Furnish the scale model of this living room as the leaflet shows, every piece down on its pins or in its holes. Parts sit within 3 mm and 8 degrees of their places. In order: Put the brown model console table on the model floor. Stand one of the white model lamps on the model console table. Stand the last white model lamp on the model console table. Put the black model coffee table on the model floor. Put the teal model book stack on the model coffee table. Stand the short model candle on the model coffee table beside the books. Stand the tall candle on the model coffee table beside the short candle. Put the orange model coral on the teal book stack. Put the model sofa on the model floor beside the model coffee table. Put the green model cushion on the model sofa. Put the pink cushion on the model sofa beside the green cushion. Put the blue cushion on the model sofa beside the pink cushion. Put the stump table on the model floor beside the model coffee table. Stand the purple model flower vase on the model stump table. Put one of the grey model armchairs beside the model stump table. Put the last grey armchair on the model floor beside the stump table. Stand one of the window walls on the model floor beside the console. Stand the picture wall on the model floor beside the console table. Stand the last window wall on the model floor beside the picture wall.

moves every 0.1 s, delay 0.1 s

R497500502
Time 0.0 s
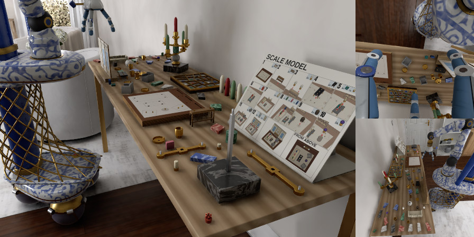C525 R403545597501600499500501600142t500418647i571541647m429541647e324459585

R499501500t500506500i495497500m505497500
R501504495t500512500i490494500m510494500
R503507487i490494500m510494500e512502494
R506511478t500509499i491495499m509495499e515503491
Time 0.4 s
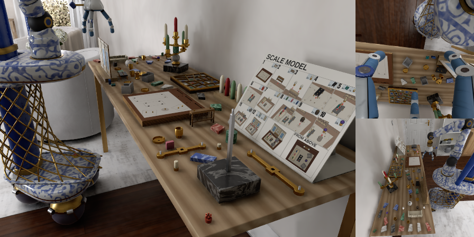C525 R404546595500600500500500600131t500427647i564537647m436537647e324459586

R509514469t500506500i491495500m509495500e519504488
R512517463499501499500t500505500i490495500m510495500
R514519460t500506500i490494500m510494500
R514519459t500507500i490494500m510494500
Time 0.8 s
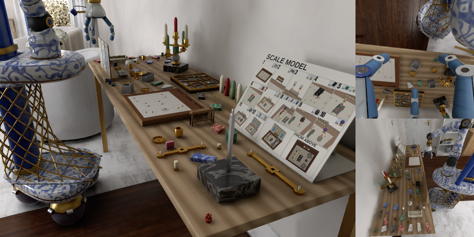C525 R410553580500600500501500600109t500435647i553531647m447531647e330460583

R514520460t500508500i490494500m510494500
R514520460499501499500t500508500i490494500m510494500
R514518462t500508500i490494500m510494500
R512516467t500508500i490494500m510494500
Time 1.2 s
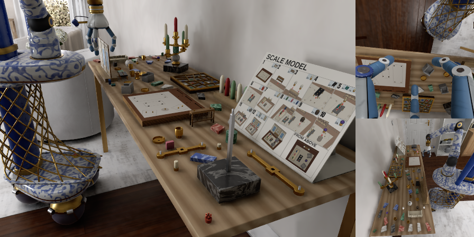C525 R417562561500600500502500600084t500444647i541524647m459524647e337466571

R508513476t500509500i489494500m511494500
R505508486499500500500t500509500i491495500m509495500
R502504493t500512500i495497500m505497500
Rt500512500i497498500m503498500
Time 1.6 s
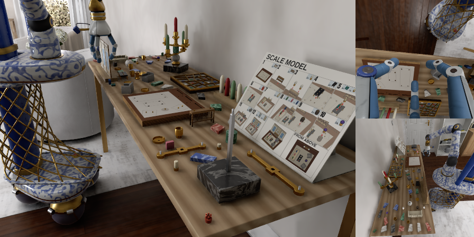C525 R420567551500600500502500600060t500455647i530517647m470517647e341473563

hold
Rt500508498i488493496m512493496
Rt500502500i499500500m501500500
Rt500506499i493496498m507496498
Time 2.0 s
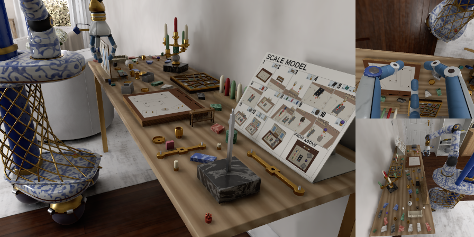C525 R420567550500600499502501600042t500467646i524514645m476514645e342473563

Rt500501501i505503502m495503502
R498499503i504502501m496502501
hold
hold
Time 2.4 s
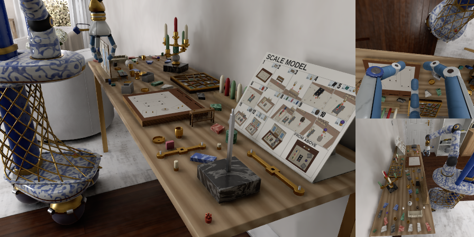C525 R420567551500600499502501600045t500468647i526515647m474515647e341473563

R499499502
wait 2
B502495504
B506486510
B510476517
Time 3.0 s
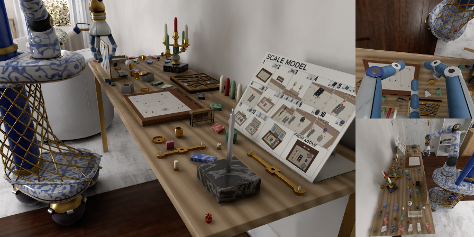C525 R420567551500600499501501600047t500468647i527516647m473516647e342473562

B513467523
B517459529
B521453534
B523448537
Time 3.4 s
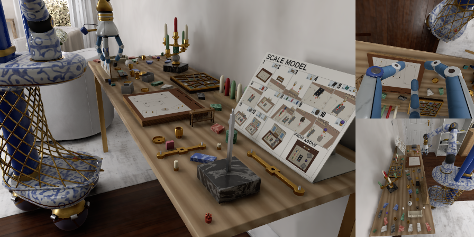C525 R431567544500600499495501600047t500468647i527516647m473516647e352473550

B524443540
R516506504500500501500 B525440543
B528440544
B527442542
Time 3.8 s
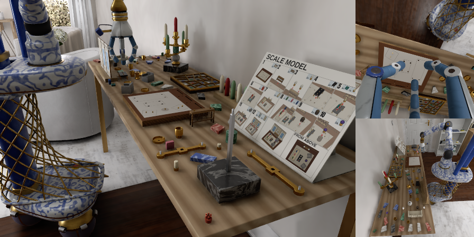C525 R450567534501600500483501598047t500468647i527516647m473516647e374475530

B524445542
B522446537
B520452533
B518460529
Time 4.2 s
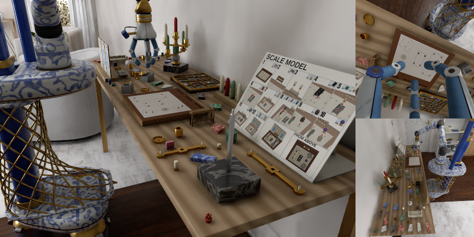C525 R471567526501600500470500596047t500468647i527516647m473516647e396476511

B514468524
B510476517
B506485510
hold
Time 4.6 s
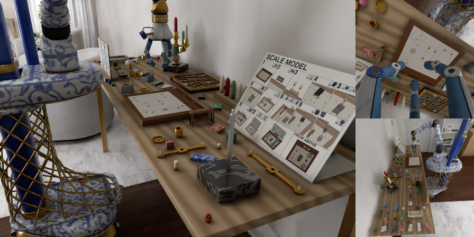C525 R484567524501600500463501593047t500468647i527516647m473516647e410476503

hold
hold
hold
hold
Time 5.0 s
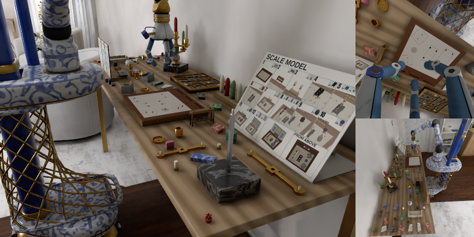C525 R485567524501600500463501593047t500468647i527516647m473516647e411476502

R500499500
R500495500500501499500
R500489499501502498500
R499481498502503496500
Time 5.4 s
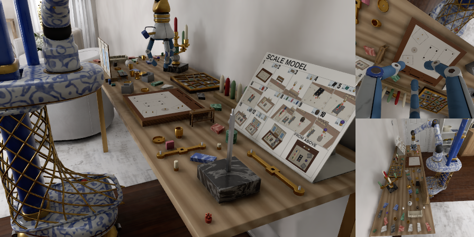C525 R485566524501600500463501593047t500468647i527516647m473516647e411476502

R499474496502504495500
R498469497502505494500
R497463497502506493500
R495459498501507493500e471485508
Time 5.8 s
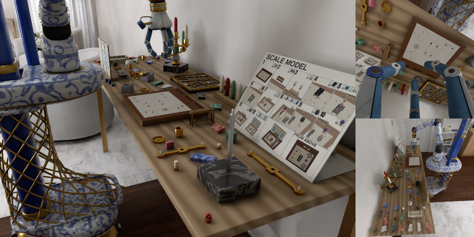C525 R485555523509600502469501595047t500468647i527516647m473516647e403471504

R494456500501507492500
R492455503501506492500
R490457507500506493500e469482525
R489461512499506494500e472482532
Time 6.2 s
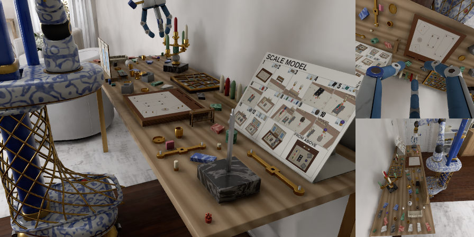C525 R482535523522598502479503598047t500468647i527516647m473516647e389464509

R490466515498506495500e476483535
R491474516497505496500e482485538
R495483517496503498500e489488540
R499492515494500500500e497491541
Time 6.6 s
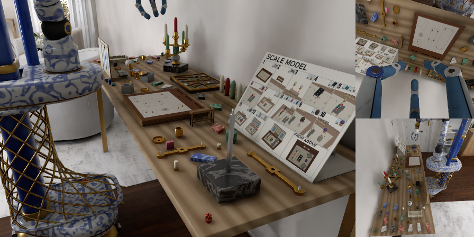C525 R478520529530595496488508599047t500468647i527516647m473516647e378456525

R503500510493498501500e504493540
R507508505492496502500e511495536
R509516501492495504500e517498531
R510523498494495506500
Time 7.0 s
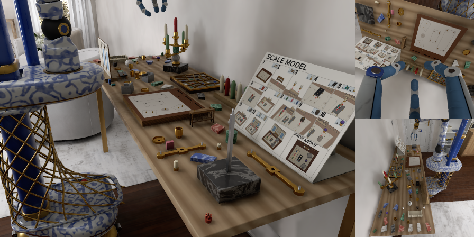C525 R479520533529595486486519597047t500468647i527516647m473516647e380453542

R510528495496495507500
R510532494497495507500e529504513
R508536492499495508500e530505505
R506540489501495509500e532507500
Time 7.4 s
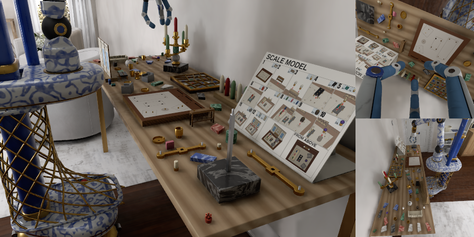C525 R484532532521596481476524594047t500468647i527516647m473516647e392454552

R505539490503496508500e530508495
R503536491504497507500e526508491
R501533492505497505500e523508489
R500530493506497505500e519508487
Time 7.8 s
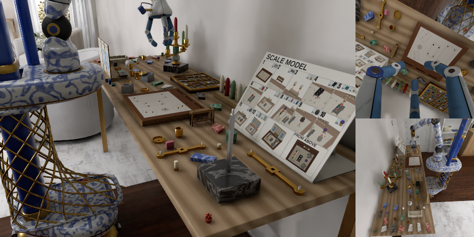C525 R485549528509599486467516593047t500468647i527516647m473516647e406457550

R499526494506498504500e517508486
R499523494505499503500e513507486
R498518496505499502500e510505488
R498514497504499502500e508504490
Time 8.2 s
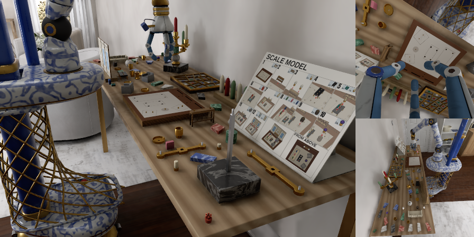C525 R485562525503600494463506593047t500468647i527516647m473516647e413461544

R499509498503500501500e505503493
R500505499e502502496
hold
R500500500
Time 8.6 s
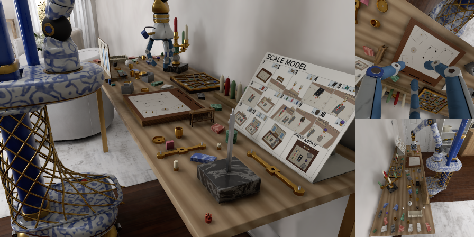C525 R485566524501600499463501593047t500468647i527516647m473516647e416462540

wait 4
R501500499
hold
hold
hold
R504503498
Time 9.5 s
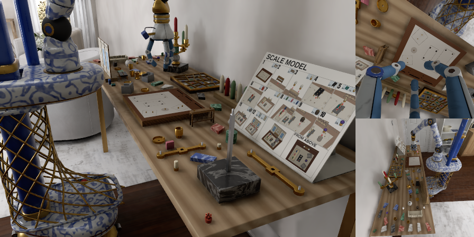C525 R485567524501600499463501593047t500468647i527516647m473516647e416463540

R509506495
R516511491
R523515488
R529520485
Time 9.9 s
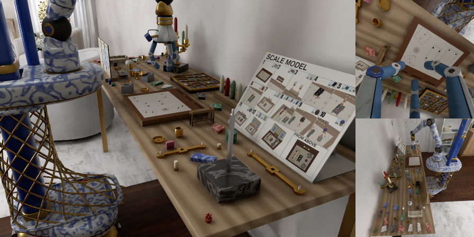C525 R489569522501600499463501593047t500468647i527516647m473516647e420465539

R533523483
R534524482500501500500
R534523482
R534523482
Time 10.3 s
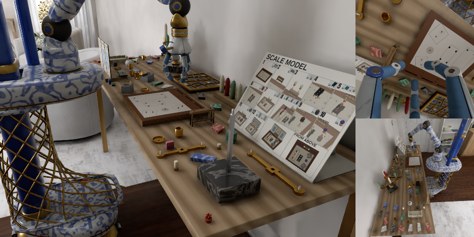C525 R503579514500600500463500593047t500468647i527516647m473516647e434477533

R533523482500500499500
R530521484
R526518486
R518513490500501499500
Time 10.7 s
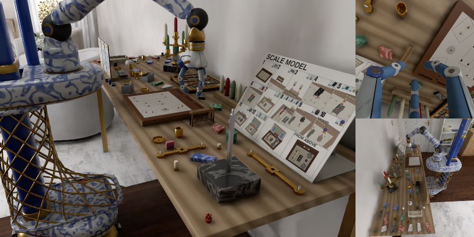C525 R517589506499600500464500593047t500468647i527516647m473516647e446493528

R511508494
R505503498
hold
hold
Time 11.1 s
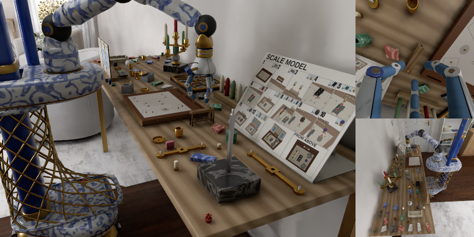C525 R522593503500600500464500593047t500468647i527516647m473516647e450501526

R501507500500499499500
R500516501
R500522501499499500500
R499524501499498500500
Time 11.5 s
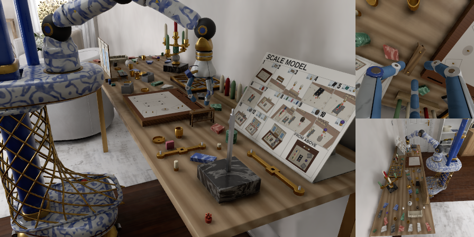C525 R523597503501600500464500593047t500468647i527516647m473516647e451502525

R500520501
R500512500
R500506500
hold
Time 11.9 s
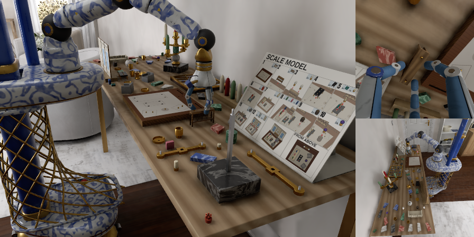C525 R523605504501600499462501592047t500468647i527516647m473516647e452507525

hold
hold
Rt500511500i491495500m509495500
hold
hold
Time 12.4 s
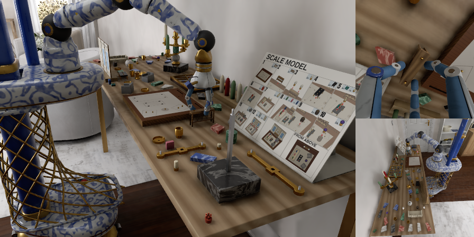C525 R523606504501600499462501593044t500470647i526515647m474515647e452507525

hold
Rt500505499i495496499m505496499
Rt500507498i494495498m506495498
Rt500508497i493494498m507494498
Rt500510496i494493497m506493497
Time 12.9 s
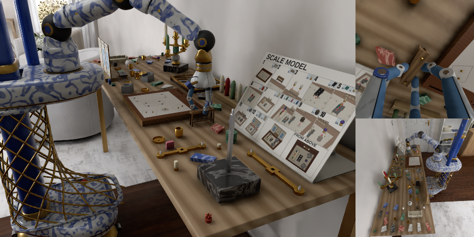C525 R523606504501600499462501593028t500477648i518512647m482512647e452507525

Rt500511495i496493497m504493497
Rt500512494i498492497m502492497
hold
hold
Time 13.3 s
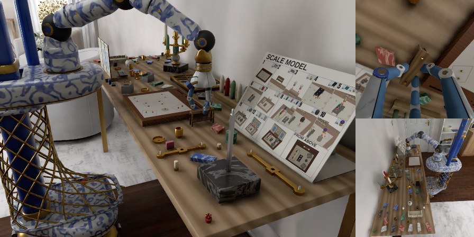C525 R523606504501600499462501593025t500478647i516511646m484511646e452507525

R500497500
R500493500
R499486500
R499479500500501500500
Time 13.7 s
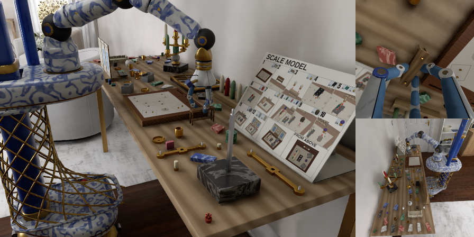C525 R523603504501600499462501593025t500478647i517511646m483511646e452506525

R499474502500502500500
R499473505500504500500
R498478510500508500500
R496486514500512500500
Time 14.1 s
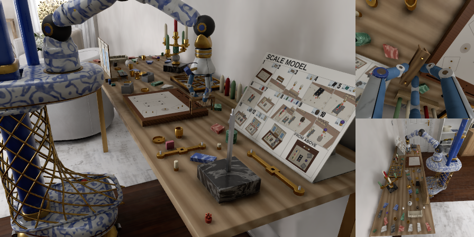C525 R522592505501600499467501594025t500478647i517511646m483511646e450500527

R494492517500515501500
R494497519500517501500
R494499521500518500500
R494499521500518500500
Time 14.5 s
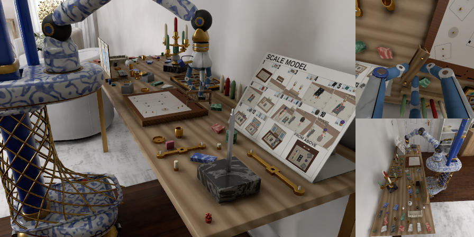C525 R520590513501600499490501600025t500478647i517511646m483511646e448494532

R494499521500518501500
R494499520500518501500
R494499520500518500500
R493498521500518500500e497493518
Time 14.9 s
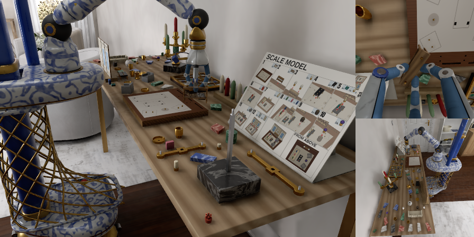C525 R517589522500600499519501598025t500478647i517511646m483511646e447490539

R493499520500518501500e497494519
R494499521500518501500
R494498520500517500500
R494499520500517500500
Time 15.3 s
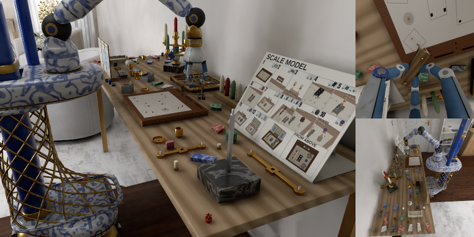C525 R515589532500600499545501589025t500478647i517511646m483511646e446487546

R494499520500518501500
R494499521500518501500
R494498521500518500500
R494498521500518500500
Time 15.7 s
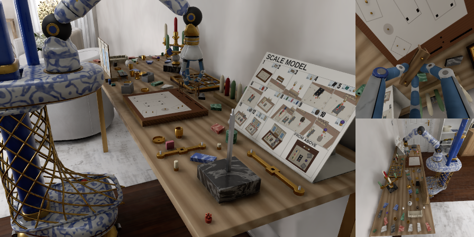C525 R512588541499600499568501573025t500478647i517511646m483511646e444485553

R494499520499517500500
R494500520499517500500
R494502518500516501500
R495505516500514501500
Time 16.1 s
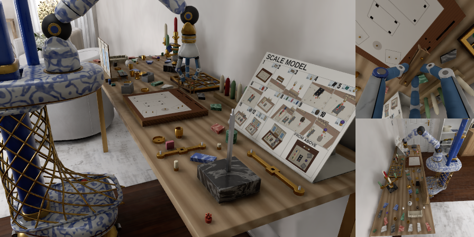C525 R510588550499600499585502552025t500478647i517511646m483511646e442483560

R497509511500510500500
R498511507500506500500
R499510503500503500500
R499508501
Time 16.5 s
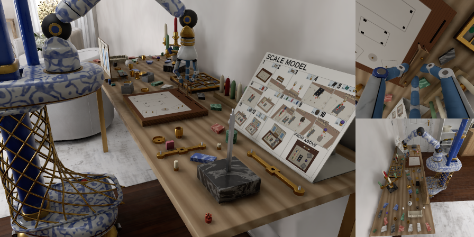C525 R508592555498600499592502540025t500478647i517511646m483511646e442485564

hold
R500501500
hold
hold
R500502499
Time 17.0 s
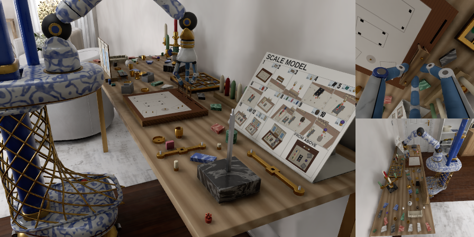C525 R508594555498600499592502540025t500478647i517511646m483511646e443486564

R500505499
R500507499501500499500
R500506499
R500503499
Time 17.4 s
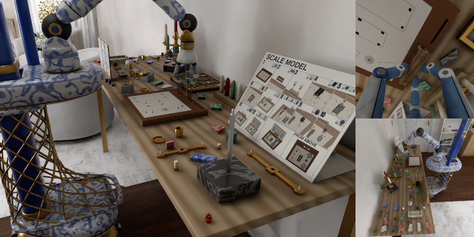C525 R508596555499600500592501540025t500478647i517511646m483511646e443486564

hold
hold
hold
R500502501
R500504501
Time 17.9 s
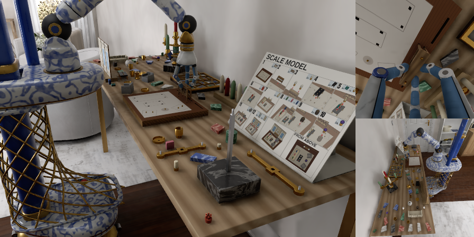C525 R508597555499600500592501540025t500478647i517511646m483511646e444487563

R500505500
R500506500
R500505500
R500503500
